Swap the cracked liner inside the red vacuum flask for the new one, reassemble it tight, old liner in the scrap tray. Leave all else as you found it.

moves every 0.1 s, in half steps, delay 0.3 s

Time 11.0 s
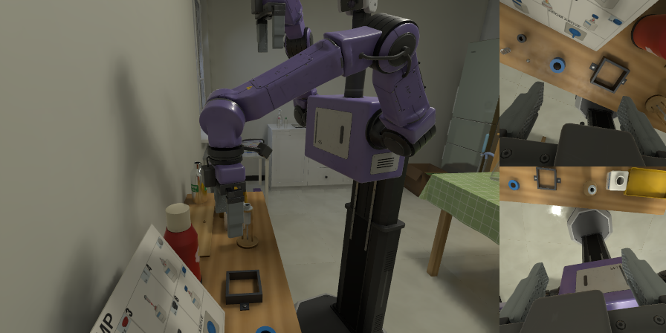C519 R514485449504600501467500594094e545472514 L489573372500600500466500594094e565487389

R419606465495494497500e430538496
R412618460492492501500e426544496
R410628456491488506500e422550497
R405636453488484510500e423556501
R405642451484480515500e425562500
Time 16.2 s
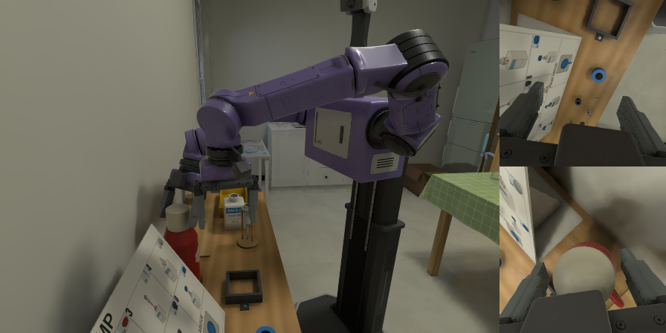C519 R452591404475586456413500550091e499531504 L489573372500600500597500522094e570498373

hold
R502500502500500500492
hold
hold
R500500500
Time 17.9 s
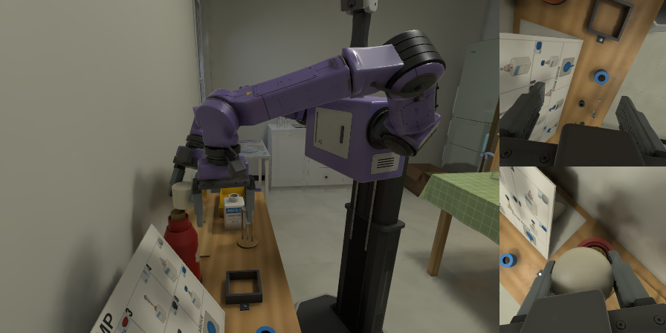C519 R459576406473586457416500554063e498520510 L486573374499600500599501516083e568498375

R603588535502518498500e512480488 L425508571500546502500
R599594534500518500500e516488475 L425510571500548502500
R591598533500516500500e516500465 L425510571500548502500
R587604532500514500500e515512459 L425510571498546502500
R578608528e513526455 L432508566500542502500
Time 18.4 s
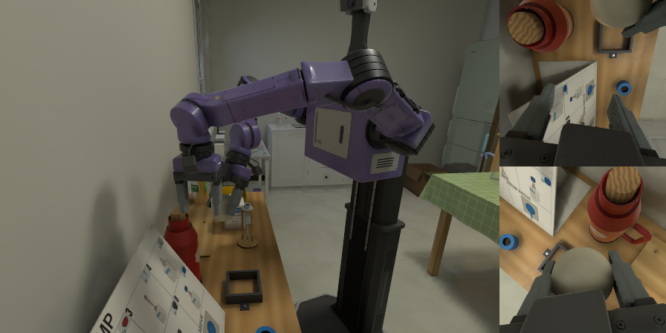C519 R482590415468586461423500564063e499512514 L470575390500600500598500483068e553505384

R573614526e509542456 L443508556500536502500
R564616522e505558459 L464504537500524500500
R554618517e504572461
R536608510e505572467
R519592505e504566475 L500500498
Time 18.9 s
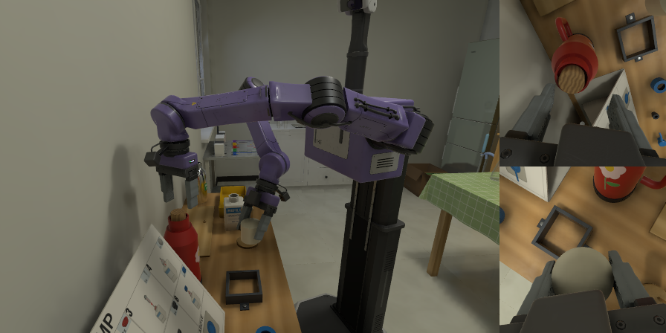C519 R500614421464586464429500571063e502515505 L455577405500600500587500451068e539517400

R509566503
R502544502
R500524502
hold
hold
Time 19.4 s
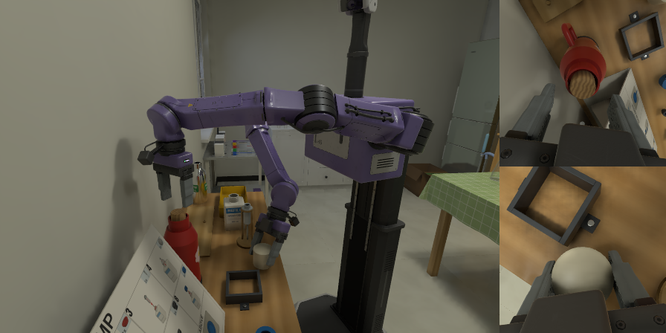C519 R508636423464586464429500571063e503530498 L453578407500600500584500446068e537519403

hold
R500502500
R500502500502500500520
hold
hold
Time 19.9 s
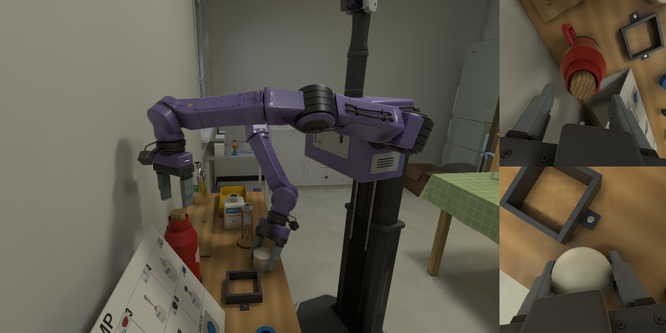C519 R508639424464586464429500571063e503532498 L453578407500600500584500446068e537519403

hold
R502494502
R510472512
R520444523
R528420532498500500500
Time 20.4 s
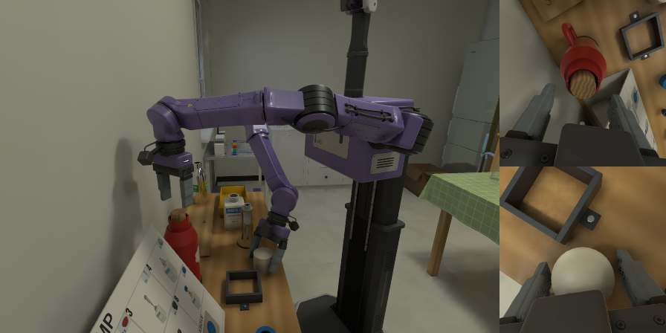C519 R508639423464587465429500571083e503533497 L453578407500600500584500446068e537519403

R526408532496498503504e492428536
R495410521493494507500
R458414505489490510504
R421420489486488514500
R400424482482486515503
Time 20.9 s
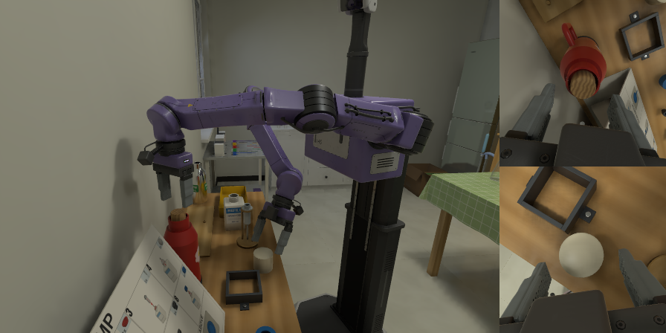C519 R512627428464586464429500571087e502522501 L453578407500600500584500446068e537519403

R389428478480486515500
R387428476480486515500
R388430474480486515500
R388430474480486515500
R386432475480484515500
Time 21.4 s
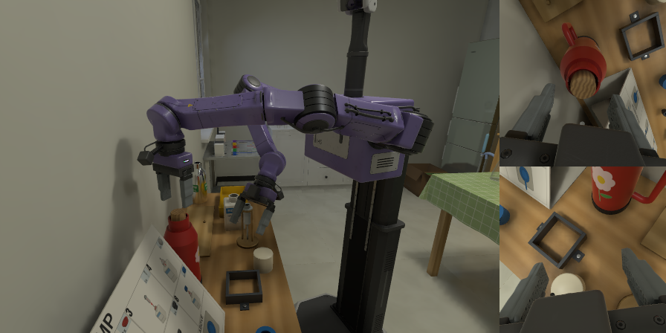C519 R494608426460576450422501563094e499512514 L453578407500600500584500446068e537519403

R388432474480486514500
R399436478480486512500
R418444483483490509500
R450462490489492508500
R477480496
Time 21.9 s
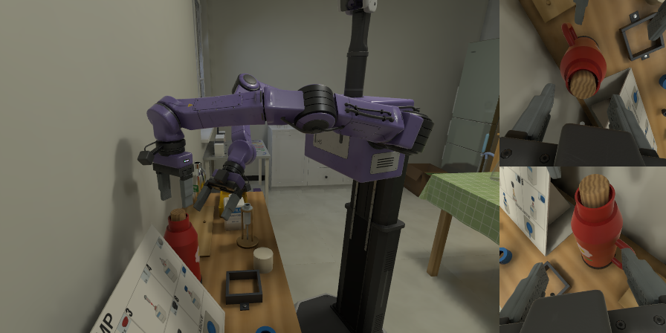C519 R471594421458564436416500554094e496511525 L453578407500600500584500446068e537519403

hold
hold
hold
R488520478500502498500
R474536456 L500504500
R465552437 L500524500
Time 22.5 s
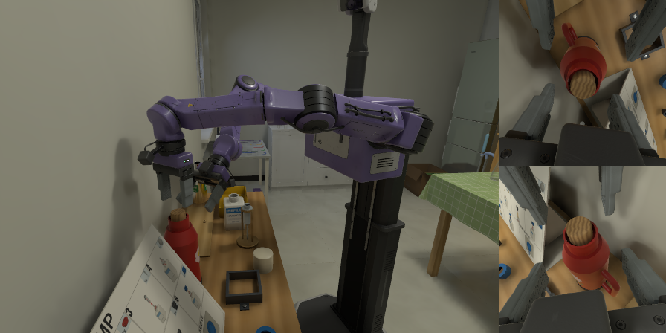C519 R460586419459557429413500550094e495512529 L453578407500600500584500446068e537519403

R462554433 L500548498
R470546444 L500558498
R479532459 L500550498
R488516478 L500528500
hold
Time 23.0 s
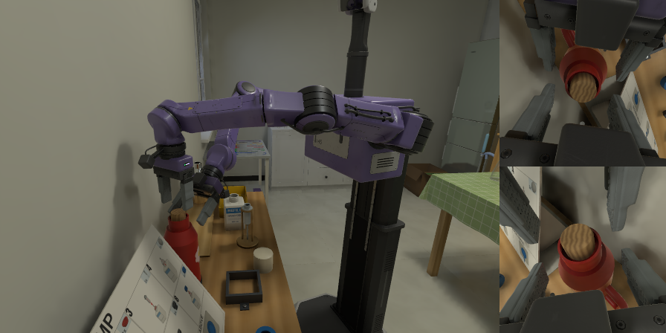C519 R455594410459558429414501550094e495519519 L453581407500600500584500446068e536520403

L502502502
hold
hold
R500500500500500500477 L500500500500498500460
L500498500500500500460
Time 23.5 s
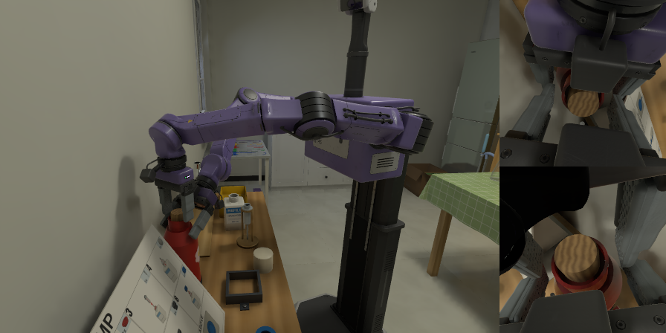C519 R452598404459557429414500550094e496524512 L453588407500600500584500446068e536523403

L500498500500500500471
hold
hold
hold
hold
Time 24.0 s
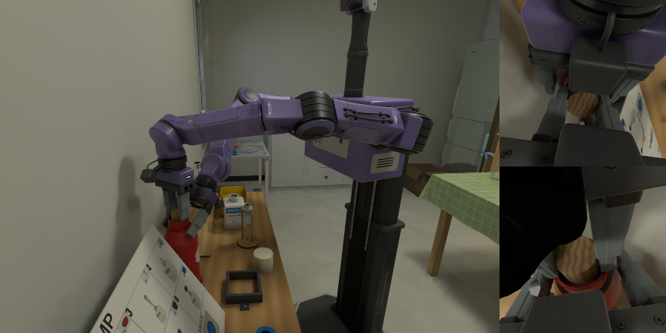C519 R451598404459557429414500551081e496524512 L453588407500600500585500447036e536523402

hold
L500498502
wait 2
L500488500
L500480500
L500470500
L500462500
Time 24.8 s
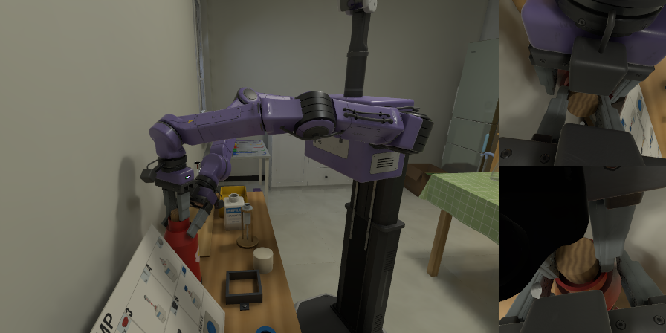C519 R451598404459557429414500551081e496524512 L453588407500600500585500447036e536523403

L500454500
L500454500
L500450500
L502456502
L502474502
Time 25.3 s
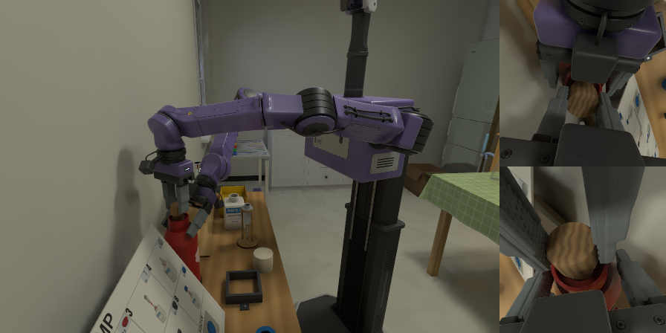C519 R451598404459557429414500550081e496524512 L453582407500600500585500447036e536521403

hold
L500500500
hold
hold
R502504502502500500514 L510486488500506500500
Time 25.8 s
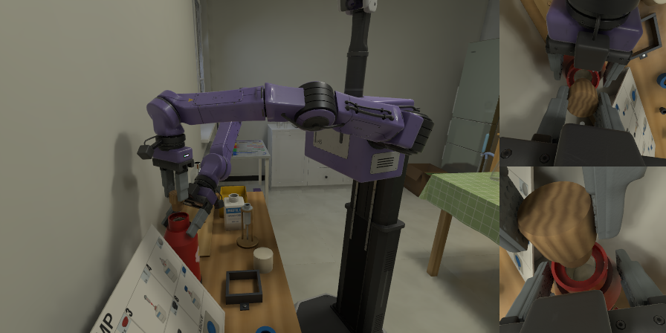C519 R451598404459557429414500551080e496524512 L453575407500600500585500447036e537518404

L522476474500514500500
L544482450500526500500
R505496503500500500500 L568506436500536500500e563460402
R516482524 L587530429500542500500e576470388
R528462546 L596544433500544500500
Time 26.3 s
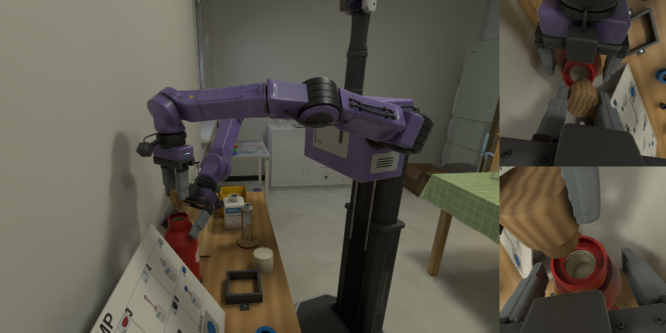C519 R451598405459557429414500551094e496524512 L455572404500600500582500442036e538516402

R541446572504500497500e496430572 L598554445500546498500
R551444585507500495500e509410567 L600560455500546498500
R559478587516500489500 L598568465500546498500
R564522580526500484500 L598574469502546500500
R567568572535500480500 L595580474502546500500
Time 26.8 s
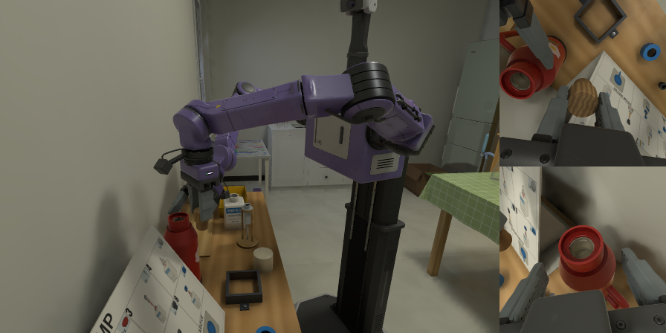C519 R456593411459558429414500551094e495518520 L472579390499600500562500422036e554509379

R566590568541500477500 L594586478500546500500
R564592564539500479500e573442405 L589588487500544498500e561544451
R552576558534500482500e582450397 L586592496500544498500
R533546539520500488500e564470424 L581594501500544498500
R515522520 L578598503500546500500
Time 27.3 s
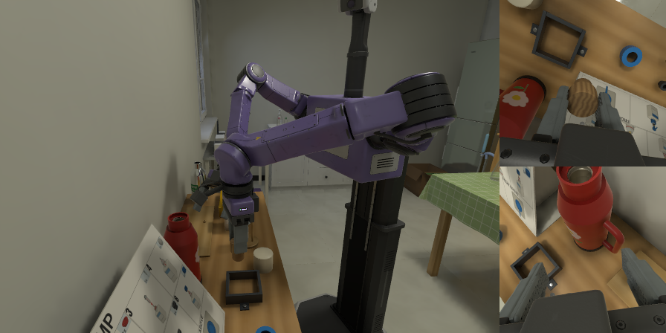C519 R471601429468577444414501550094e502501521 L495597383499600500527500404036e571514364

L568604507500546500500
R501504504502500500500 L554606509500544500500
L536598508500534500500
L519584505500522500500
L506562501
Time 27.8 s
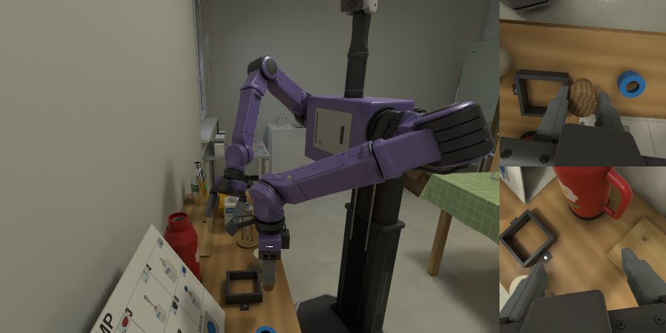C519 R477608436474585454414501551094e512495508 L512619383500600500492500400036e581525356

L502542500500504500500
L500520500
L500508502
hold
hold
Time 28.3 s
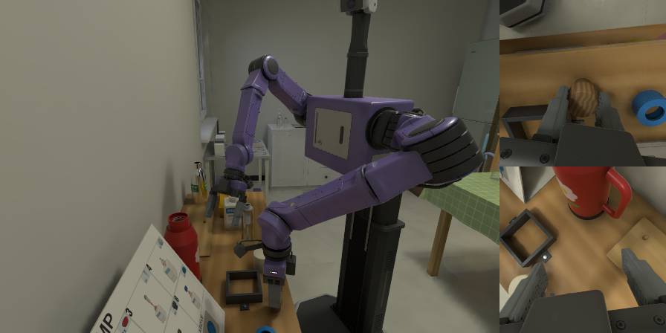C519 R477609436474585454414500551094e513495507 L516635384500600500479500402036e579531356

hold
L500502500500500500524
hold
hold
hold
L500494500
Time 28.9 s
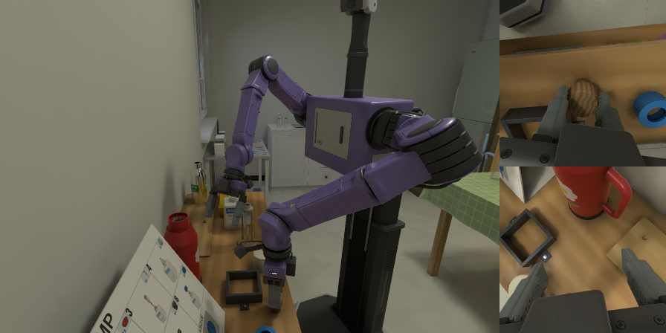C519 R477609436474585454414500551094e513495507 L516635384500600500479500402042e578532356

L500470500
L498440500e521482494
L488410504500500500503e527472493
L475394510500500500509
L456390517
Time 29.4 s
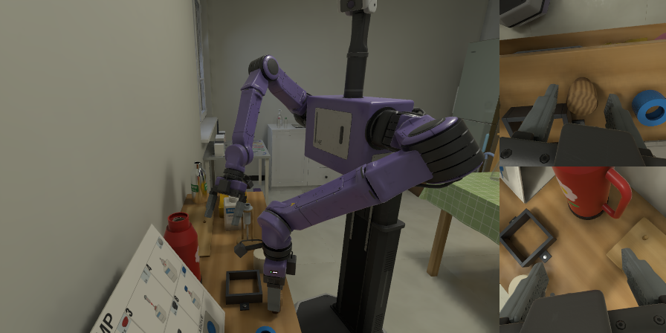C519 R477609436474585454414500551094e513495507 L516633384500600500479500402060e579531356

L441396522500500500506
L423406527500502498500
L414416531500504498505
L404426534500510500500
L401434537500514500504
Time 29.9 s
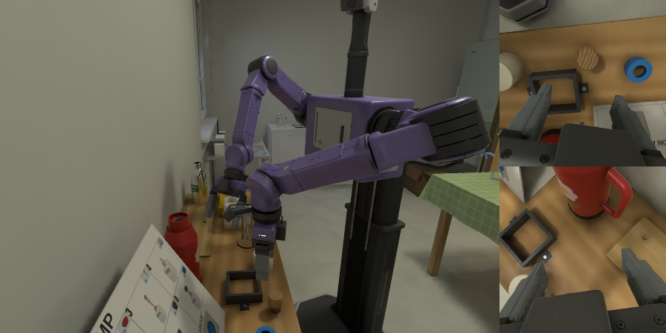C519 R477608436474585454414500551094e512495507 L508610387499600500479500402075e580523357

L395444538500516500500e420494554
L391452539500518500500
L389460539500518502500
L387464541500518502500
L387464539500518502500
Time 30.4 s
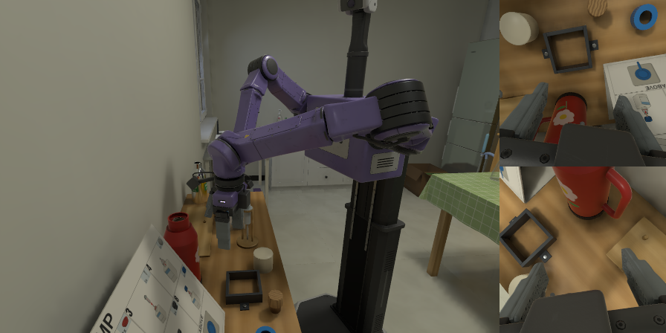C519 R477608436473585454414500551094e512495507 L486595395500600500470500405084e564516367

L389462539500516502500
L400462535498516502500
L418464530498512502500
L448476517498508502500
L477488506
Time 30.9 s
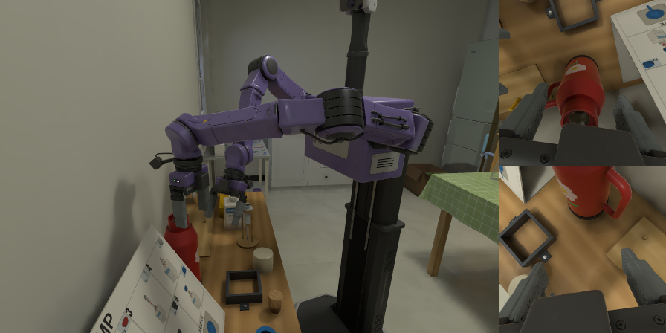C519 R477609436474585454414500551094e513495507 L461586404500600501458501409084e545520386

hold
hold
L501500496500500500500
L500500500
L498510500
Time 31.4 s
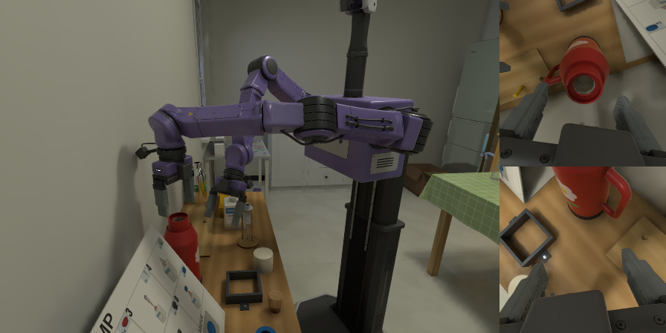C519 R477608436474585454414500551094e513495507 L453582407500600500453500412084e537524400

L500528500
L500546498
L500556498
L500552498
L500542500
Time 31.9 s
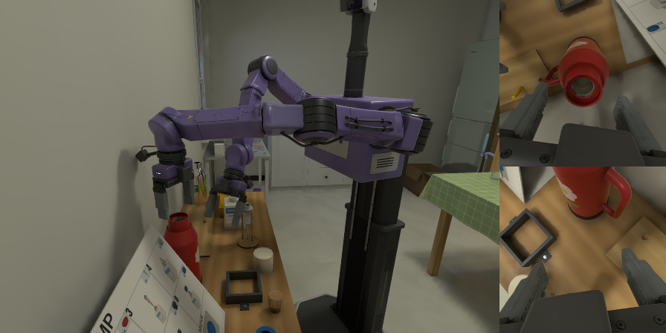C519 R477608436474585454414500551094e513495507 L453585407500600500453500412084e536525400

L500528500
hold
hold
hold
L500498500500500500460
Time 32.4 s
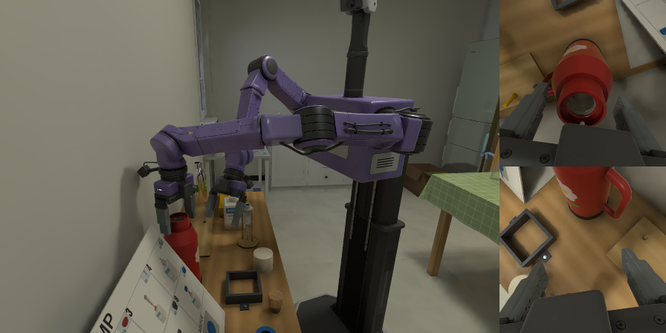C519 R477609436474585454414500551094e513495507 L453594406500600500453500412084e536530400

L500498500500500500460
L500500500500500500474
hold
hold
hold
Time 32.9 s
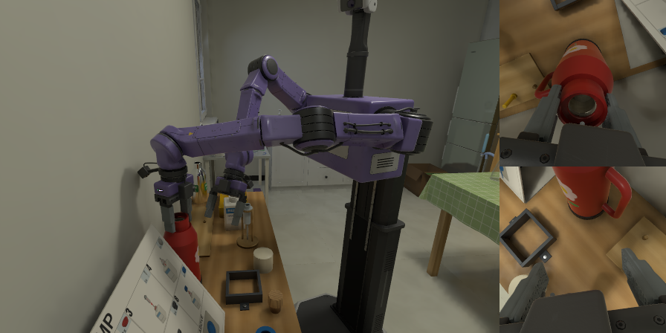C519 R477609436474585454414500551094e513495507 L453595406500600500453500412053e536530400

hold
L500492500
L502484502
L515482504
L530484507e519476458
L542492509
L542492509
L530502507
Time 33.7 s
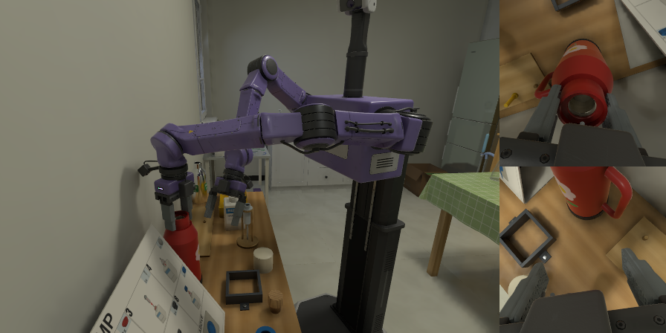C519 R476609436474585454414501551094e513495507 L453593406500600500453500412053e536528399

L515512504
L500526502
L496530499
L493534497
L493542495500498500500
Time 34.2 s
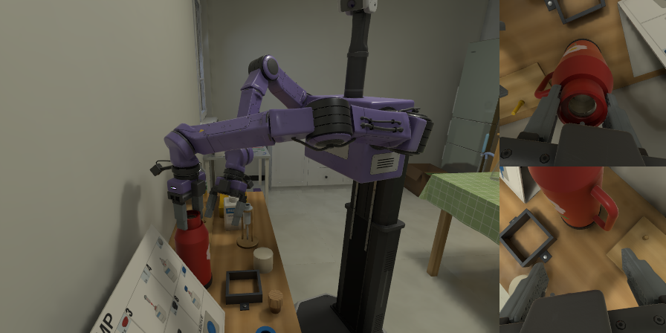C519 R477608436474585454414500551094e513495507 L460594408500600500453500412053e541524390

L491542493502484498500
L491542493502462498500
L493542495502424498500
L493542495502392500500
L493540495502372500500e497500505
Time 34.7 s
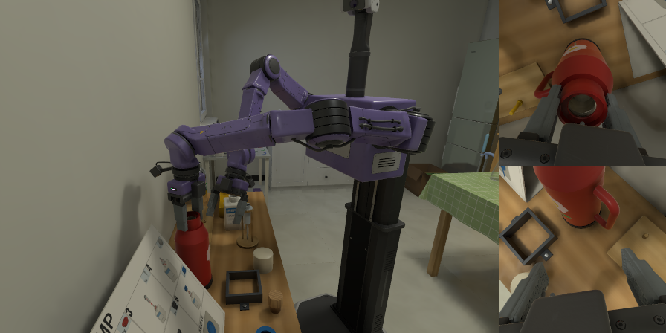C519 R478608436473585454414500551094e513495507 L460595408499600499455499411053e540526392

L493540495502366500500
L493538495502366500500
R491504495 L495536495502368500500
L493534495502368500500
L493532495502368502500
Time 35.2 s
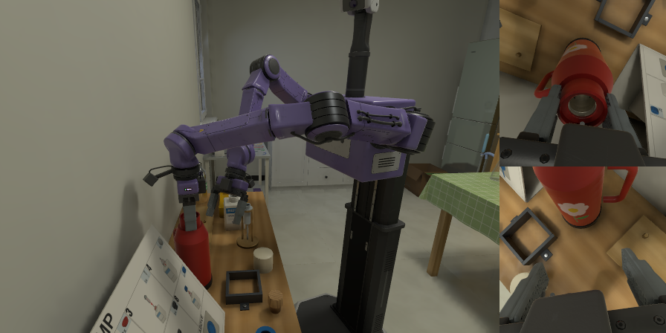C519 R478608436473585454414500551094e513495507 L460595408500600499538499408053e539523394

L495532497502366502500
L495530497502366502500
L493528497500366502500e498492512
L493526497500368502500
L495526495498368502500
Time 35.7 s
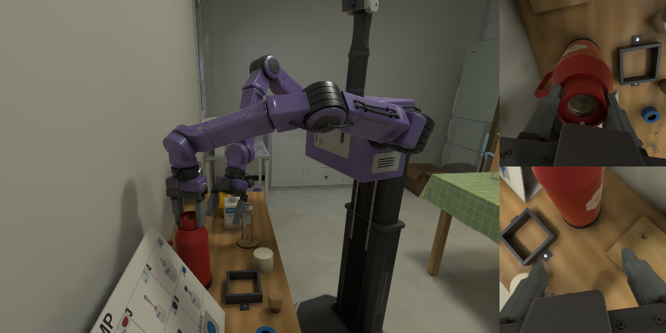C519 R477608436473585454414500551094e513495507 L460595408501600499596499473053e539518398

L495524495498368502500
L495522495498366502500
L495520497498366502500
L497520496496368501500
L497518496496368501500
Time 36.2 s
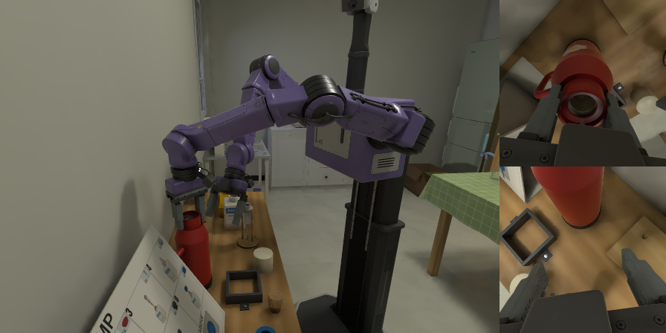C519 R477608436473585454414500551094e513495507 L460594408501600501567499574053e539515402

L497516496498368498500
L497514496498368498500
L499512496498368498500e496494525
L499512496498368498500e496496525
L500510498498366498500e496496527
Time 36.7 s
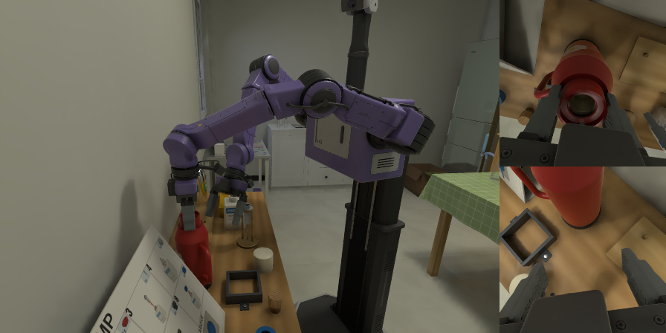C519 R477608436473585454414500551094e513495507 L460594408500600501482499598053e538511408

L500508498498366498500
L502508498498366498500
L502504498500376498500
L502500500500412498500
L502500500500456498513
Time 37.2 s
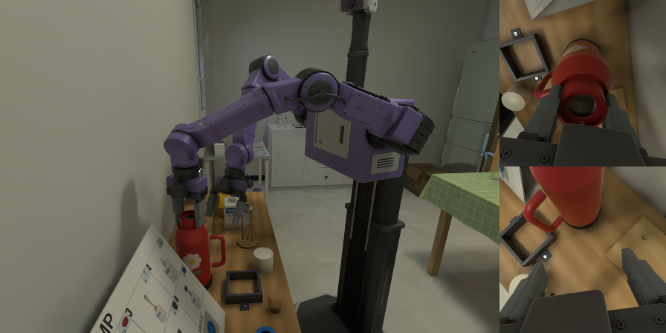C519 R477608436473585454414500551094e513495507 L460594408499600500404499527053e538509413

hold
L504498499500498498500
hold
L500500502500508498500
L500500502500546500500
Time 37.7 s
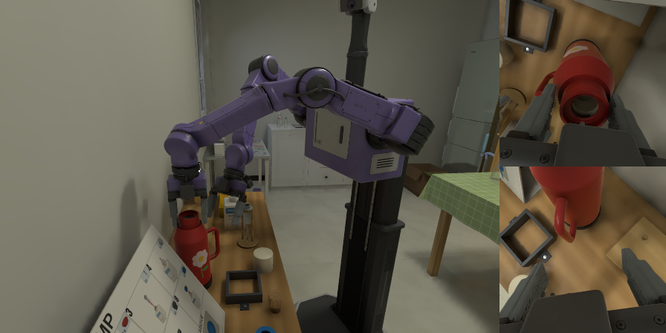C519 R477608436474585454414500551094e513495507 L460594408499600500402499479066e538508417

L500502500500590500500
L500500498500620500500
L500500500500630500500
L500500500500632500500
L500500502500634500500
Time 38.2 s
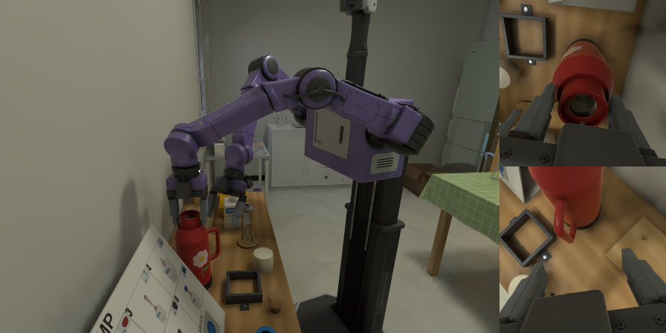C519 R477608436474585454414500551094e513495507 L460594408500600500401500512066e538508416

L500500500500634500500
L500500500500634500500
L500500500500632500500
L502500500500632500500e504512465
L502500500500632500500
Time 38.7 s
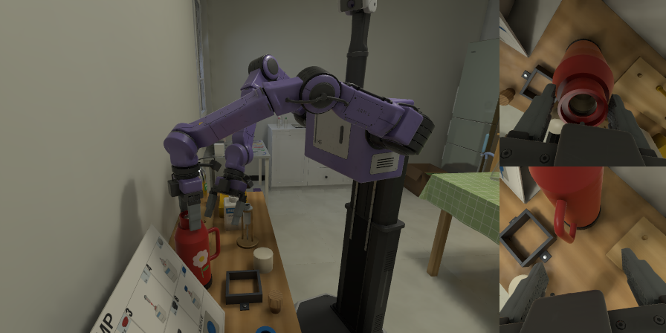C519 R477608436474585454414500551094e513495507 L460594408500600500459500591066e539509410

L500500500500634500500
L500500500500634500500
L500500500500632500500
L500502500500632500500
L500500500500632500500
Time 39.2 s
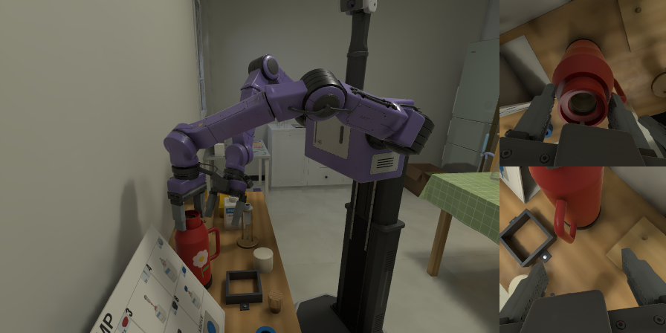C519 R477608436474585454414500551094e513495507 L460594408500600500556500583066e540511403

L500500500500632500500
L500500500500632500500e504522475
L500500500500634500500
L500500500500634500500
L500500500500632500500
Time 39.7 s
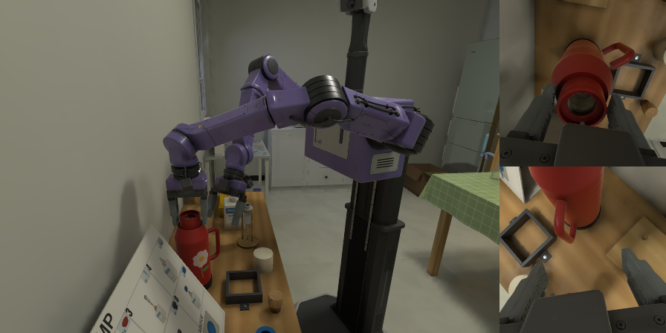C519 R477608436474585454414500551094e513495507 L460594408500600500600500505066e540515398

L500500502500632502500
L500500502500632500500e503526481
L500500500500634500500
L500500500500634500500
L500500498500626500500
